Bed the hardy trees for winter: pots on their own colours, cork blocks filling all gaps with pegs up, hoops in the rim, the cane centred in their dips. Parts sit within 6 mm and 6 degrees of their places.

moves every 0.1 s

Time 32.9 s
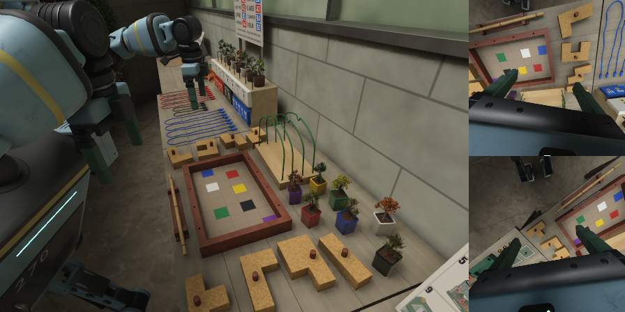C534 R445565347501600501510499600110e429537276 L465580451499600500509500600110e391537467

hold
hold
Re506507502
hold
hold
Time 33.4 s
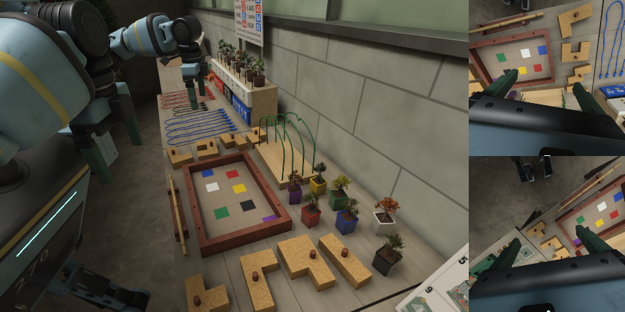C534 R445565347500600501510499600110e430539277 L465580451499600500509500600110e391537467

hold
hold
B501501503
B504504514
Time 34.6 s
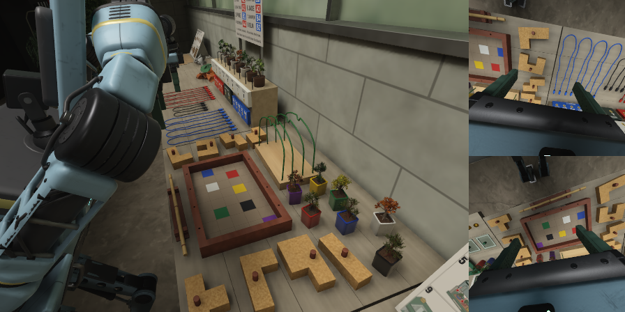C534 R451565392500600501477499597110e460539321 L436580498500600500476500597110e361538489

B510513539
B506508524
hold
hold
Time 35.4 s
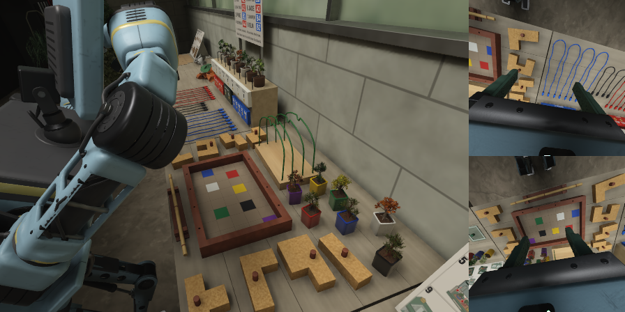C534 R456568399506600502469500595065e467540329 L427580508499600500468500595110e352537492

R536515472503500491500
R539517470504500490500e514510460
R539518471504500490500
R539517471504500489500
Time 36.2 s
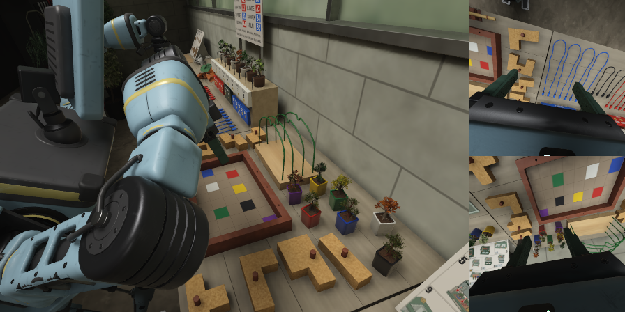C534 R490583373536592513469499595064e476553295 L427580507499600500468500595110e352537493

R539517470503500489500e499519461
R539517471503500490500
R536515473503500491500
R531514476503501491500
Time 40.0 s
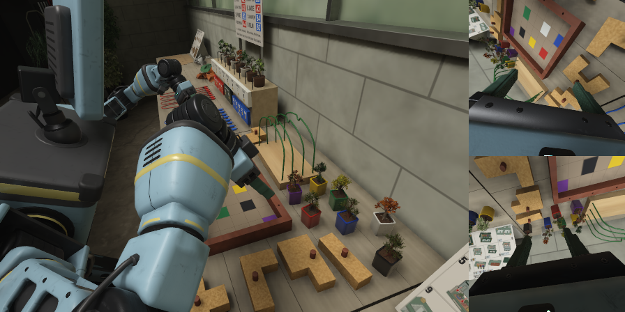C534 R511592356554582518470500595064e474567272 L458604471543579456456560566110e367596514

L520500480512505499500e531491499
L519500483514505498500e531488497
L518499485514504498500e528484496
L517497487514503498500e526481495
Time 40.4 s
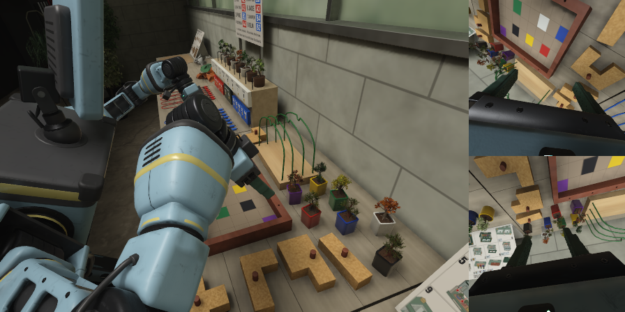C534 R511592356554582518470500595064e474567272 L466604463542586470462546580110e380591513

L515496489515503497500e524481494
Re500500500 L514494490516503497500e522480493
L513493491515502497500e520478492
L512493493514502497500e515479493
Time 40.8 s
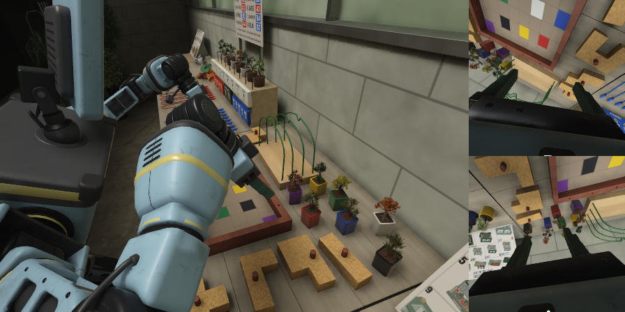C534 R511592356554583518470500595064e474567272 L472601459545589489467528590110e390582510

L510492495514501497500e514479492
L509492496513501497500e513482492
L508491497512501497500e510481492
L507492498510500497500e508482492
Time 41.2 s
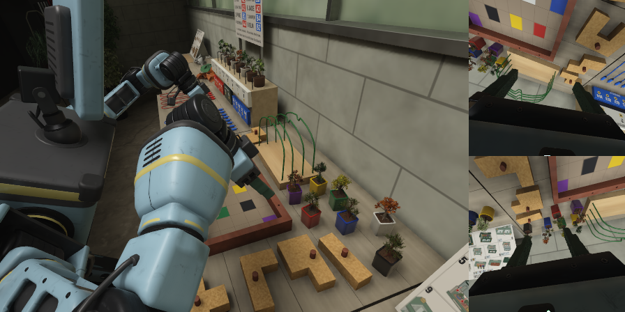C534 R511592356554583518470500595064e474567272 L476598457549587505470512595110e395573506

L506492499509500497500e506484493
L505493499508500498500e506488494
L504494499507500498500e504489495
L503495500505500498500e502491496
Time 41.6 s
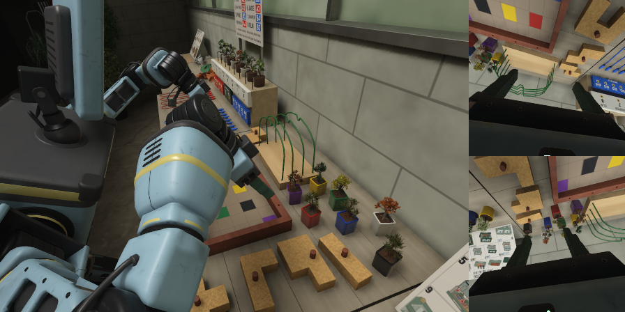C534 R511592356554582518470500595064e474567272 L478595457552584514470503595110e397567504

L502497500504500499500
L501499500
L500499500
hold
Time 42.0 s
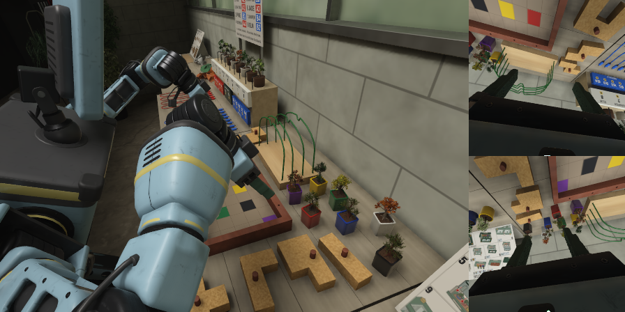C534 R511592356554583518470500595064e474567272 L478594457553583517470500595110e398566503

hold
hold
B500502500
B499508500
B498517500
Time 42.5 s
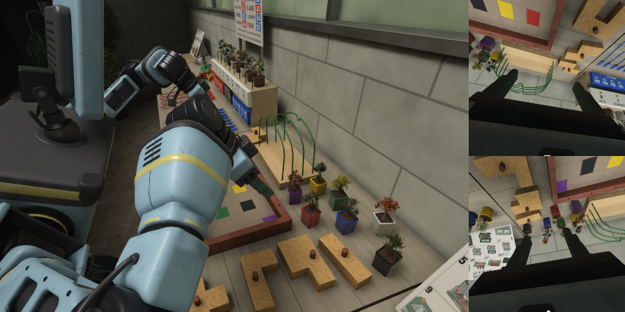C534 R511592357554583518470499595064e473567274 L478594458553583517470500595110e397566504

B497524500
B496528500
B496527500
B497523500
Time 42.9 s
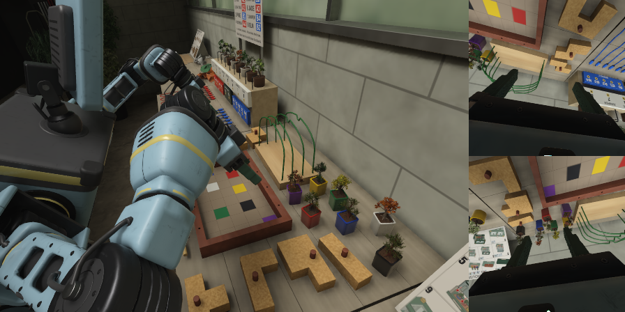C534 R505592369554582518469500595064e468567284 L472594470553583517470500595110e392566514

B498516500
B499508500
hold
hold
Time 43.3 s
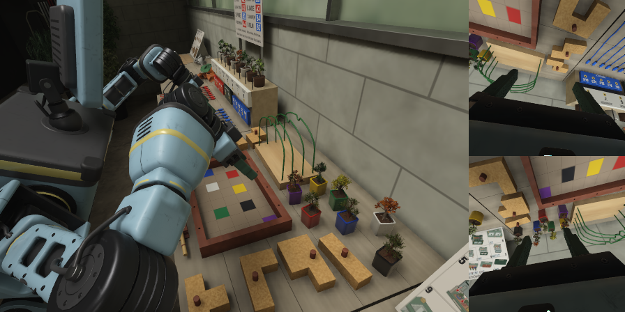C534 R504592372554582517470500595064e466567288 L471594473553583517470500595110e390566519

hold
hold
hold
R504504500500499500500 L496502502499501502500
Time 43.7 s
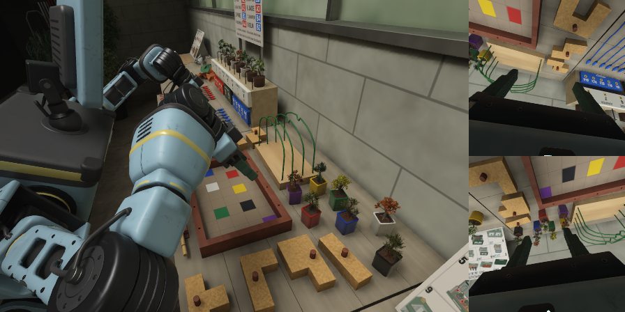C534 R504592371554582518469500595064e466567288 L471594472553583517470500595110e390566518

R510511499500498499500 L491504503499503504500
R518521500501498498500 L484507507498505507500
R525529503501497498500 L476511511497506510500
R530535503501496497500 L469514514497508512500
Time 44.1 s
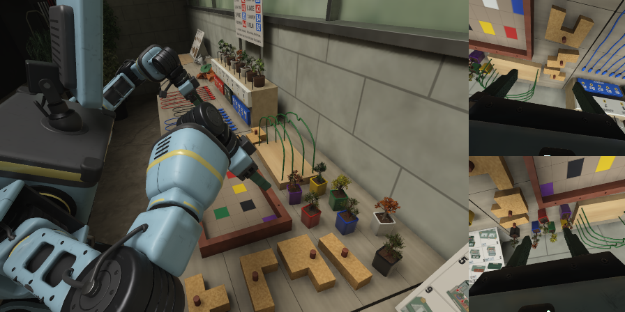C534 R513602371555581521466500594064e467572287 L463598476543590510477500597110e385568521

R533538503502496497500 L466515515497509514500
R534540503502496497500 L464515516497510515500
R534540503502496496500e504518502 L464515517497510516500
R532537503502496496500 L463515517498510516500
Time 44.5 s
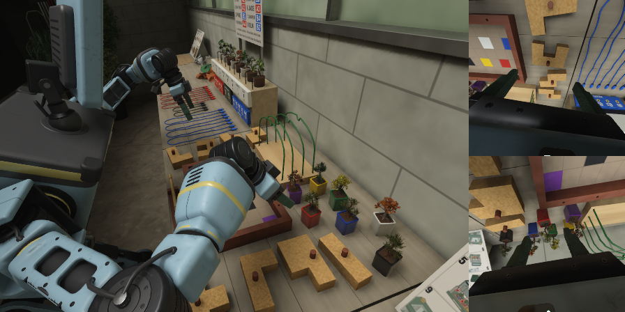C534 R528619372558578526460499592064e469581286 L447604484523597502492500600110e375574526

R528532503501496497500 L464514517499509516500
R520524502501497498500 L467513515499508514500
R512514501 L472511513500507512500
R506506500 L480508510500505509500
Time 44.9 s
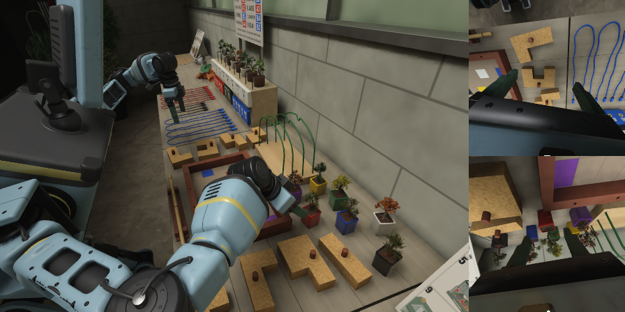C534 R535628373558576528457499590064e471587288 L435609490506600499503500600110e368578528

L488504506500503506500
L494502503500502503500
hold
hold
hold
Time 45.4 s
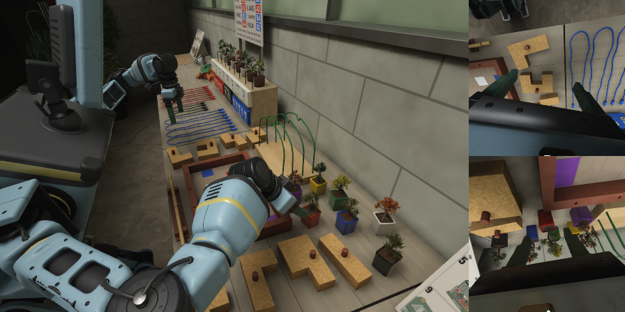C534 R536628373558576528457499590064e471587288 L432610491500600499506501600110e367579528

R503504502500499500500
R506508503
R509513505
R512515506
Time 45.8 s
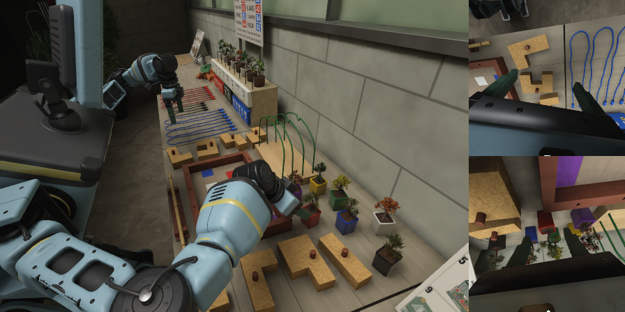C534 R538631374558576529456499590064e472588290 L432610491500600499506501600110e367578528

R512515506
R511514505500499499500
R510513505
R510513505
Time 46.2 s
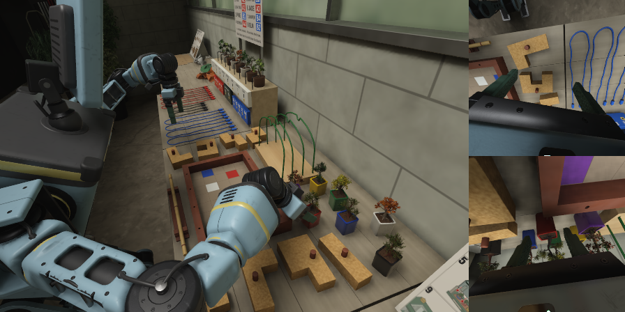C534 R543637376558576529455500590064e474591293 L432610491500600499506500600110e367578528

R508511505
R507509503
hold
hold
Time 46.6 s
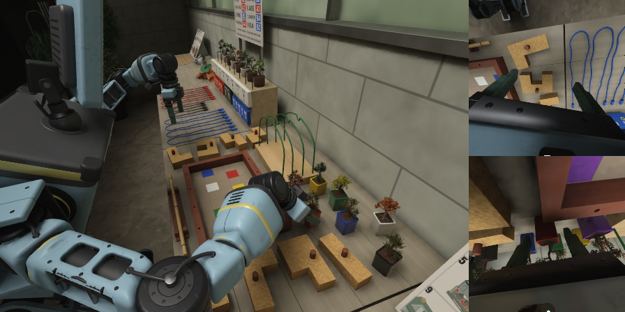C534 R546641378558576529455500590064e475593296 L432610491500600499506500600110e367578528

hold
R500500501500500500460
R500500501500500500460
R500500500500500500460
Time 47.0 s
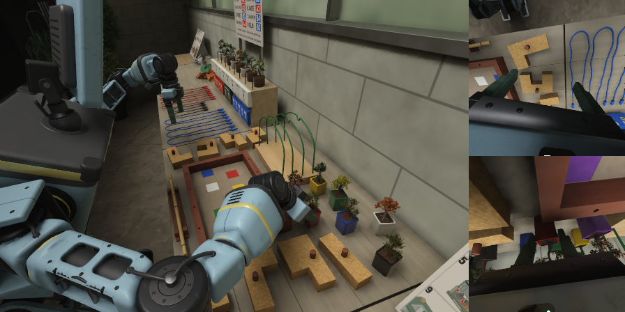C534 R546641378558576529455500590042e475593296 L432610491500600499506501600110e367578528

R500500500500500500460
R500500500500500500490
R500500500500500500490
R500500500500500500490
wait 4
R500494500
R500486500
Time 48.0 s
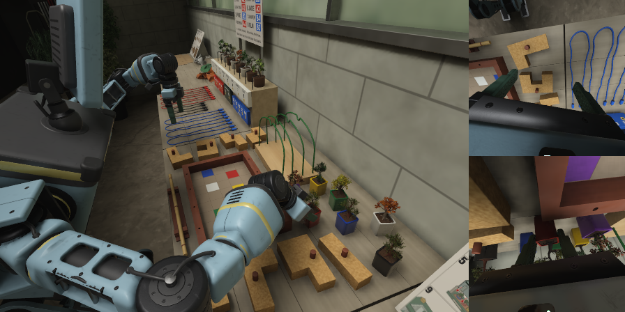C534 R546640378558576529455500590041e475593296 L432610491500600499506501600110e367579528

R498475502
R495467504
R493457507e500477503
R491452509500501500500
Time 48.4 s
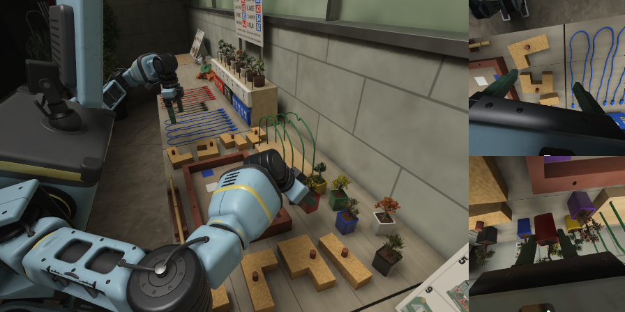C534 R544624380558576529456500590041e475586296 L432610491500600499506500600110e367578528

R491448511 L500500500
R489449512500501500500
R484453517500501500500
R477461522500502500500
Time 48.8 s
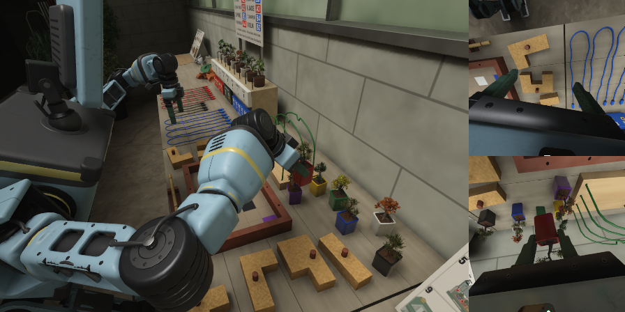C534 R538603386559576528457499590041e475576301 L432610491500600500506500600110e367578528

R470473530500503500500
R465485535500503500500
R463493537500502500500
R463498537500502500500e501487530
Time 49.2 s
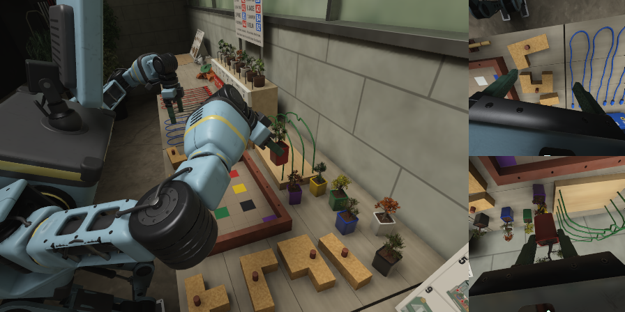C534 R523598402560576526461499592041e476570312 L432610491500600499506500600110e367578528

R463500537500503499500 Le499496499
R462502537500503499500
R462507536500503500500
R464514535500503500500
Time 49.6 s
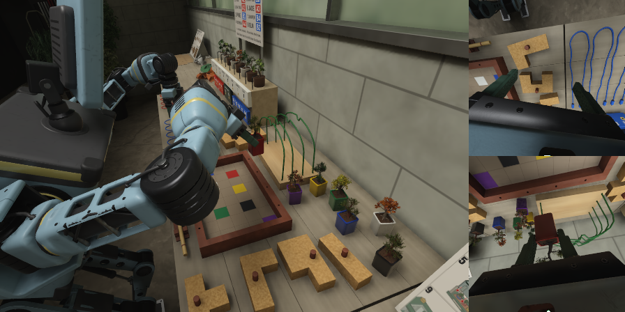C534 R507600418561576523465500594041e476566327 L432610491500600500506500600110e367577528

R467524532500502500500
R470531529501502500500
R473536527
R474538525500502500500
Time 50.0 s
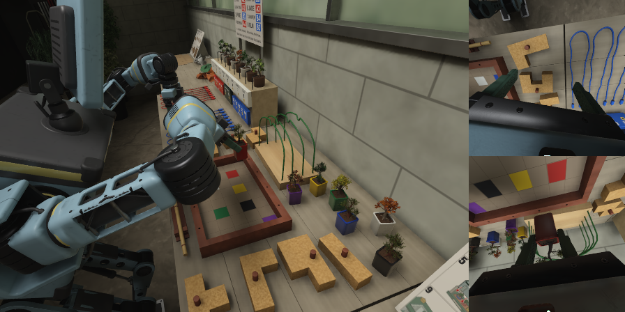C534 R494614431562576521468499595041e476570342 L432610491500600500506500600110e367578528

R476537523
R479533520500501500500
R485524514
R490515508500501500500
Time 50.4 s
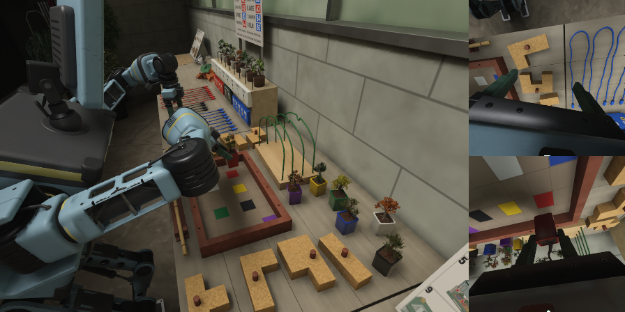C534 R487627439562576520470500595041e474576354 L432610491500600500506500600110e367578528

R496506504
hold
hold
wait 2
R499503500
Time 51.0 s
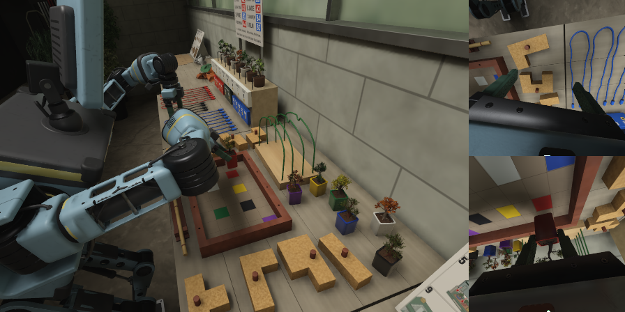C534 R486628440562576519471500596041e474577356 L432610491500600500506500600110e367578528

R498507501
R498513501
R499517500
R500517500
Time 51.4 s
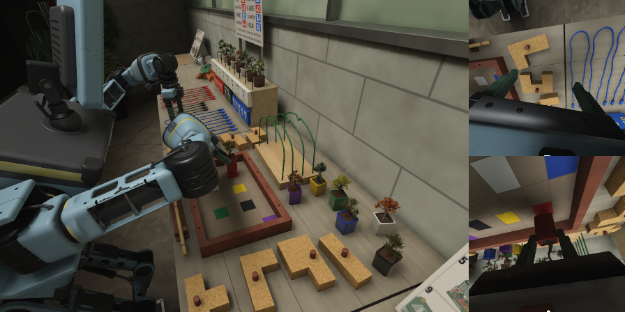C534 R486633440562576519471500596041e474580357 L432610491500600499506500600110e367578528

R500514500
R500511500
R500508500
hold
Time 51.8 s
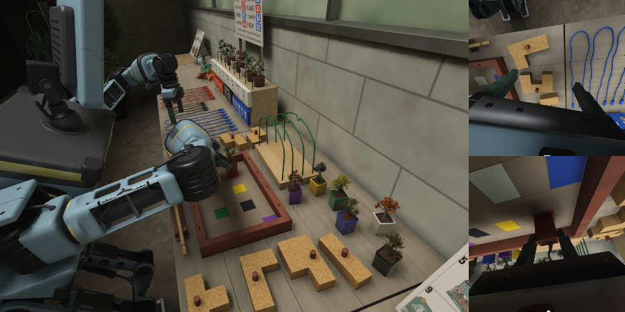C534 R486638440562576519471500596041e474583357 L432610491500600499506500600110e367578528

R499501500500500500510
R499500500500500500509
hold
hold
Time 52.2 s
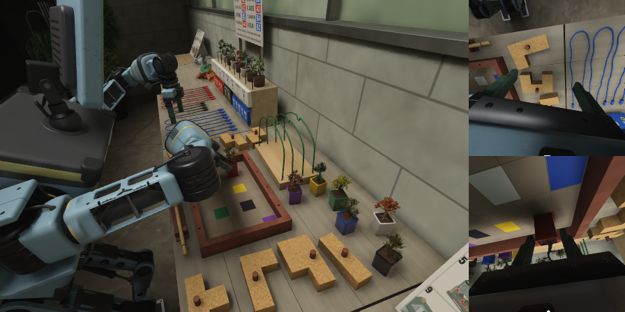C534 R486638440562576519471500596050e474583357 L432610491500600500506500600110e367578528

hold
hold
R497495499 L505503500500500500460
R492490497 L512508499500500500460
R486483495 L524515497500500500460
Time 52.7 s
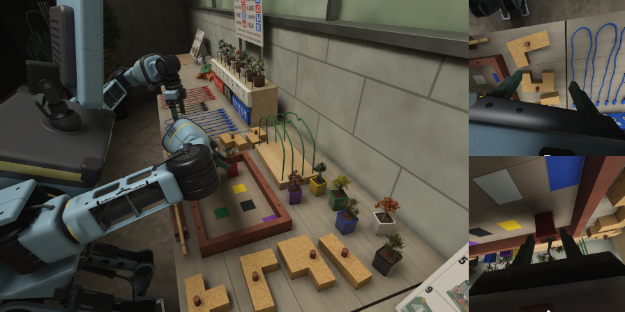C534 R483636439562576519471500596050e474582357 L435613491500600499506501600086e369578528

R483476493500500500513 L534520496500500500460
R489466492 L542525495500500500460
R499457490500501500500 L545526494500500500470
R512456486500503500500 L543525494
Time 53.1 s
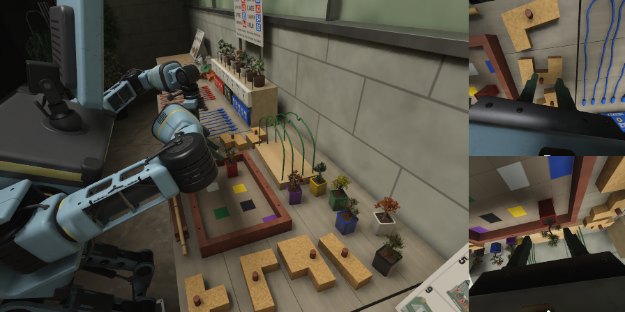C534 R480620435563576519471499596063e473573354 L453623488499600499506501600034e383579525

R523460483500504500500 L539523495e531501489
R533470478500505500500 L529517497501499499500e523501491
R540481474500505500500 L518510498
R543492472499505500500 L508505499
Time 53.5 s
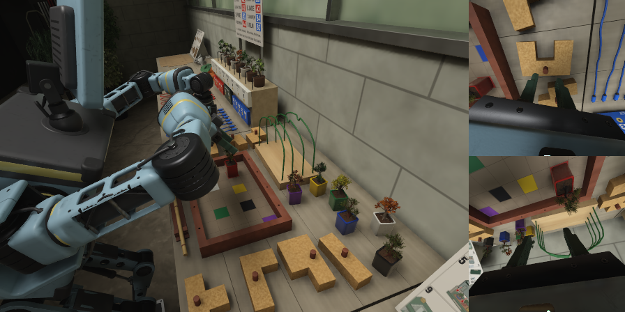C534 R495608425564576515478499598063e475568343 L464630487500600500506500600034e394580520

R544499472500506500500
R543508472500506500500
R542514472500506500500
R539522474500506500500
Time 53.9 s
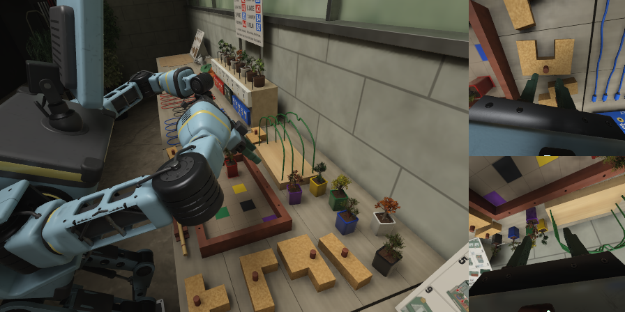C534 R513612412564576509487499599063e477571332 L464630487500600500506500600034e394580520

R535530477500505500500
R530532480500504500500
R525531484500503500500
R517523489500502500500
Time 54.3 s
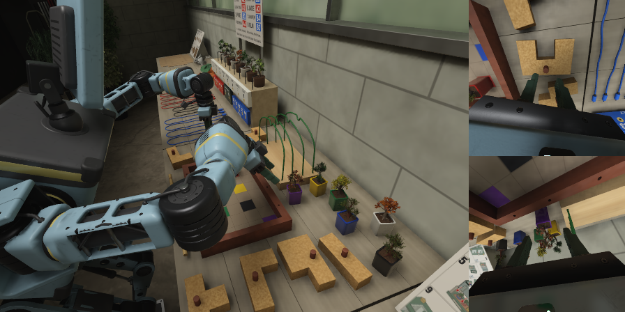C534 R525626404564576505493499600063e479579325 L464630487500600500506500600034e394580520

R510515493500501500500
R505506496
hold
hold
hold
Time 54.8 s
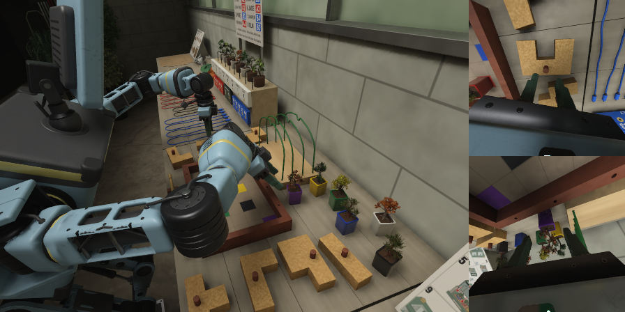C534 R527628402565576505493499600063e480581324 L464630487500600500506500600034e394580520

R503504501
R507508501
R510513500
R513515500500500499500
